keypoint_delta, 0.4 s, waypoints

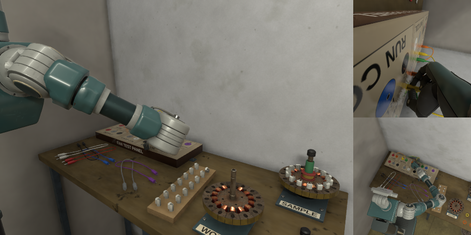R -112 388 1069, 43 53 73, -84 -4 53, 0, tips 16 36 106, 18 57 109, 7 45 63, -10 43 56, -22 42 51. Base. Camera 439, -1 28 96, 100 3 0

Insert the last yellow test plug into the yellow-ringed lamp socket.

R500501500501501499501502499t506523483i506475481m500500500r500501500l500500501 B499500500
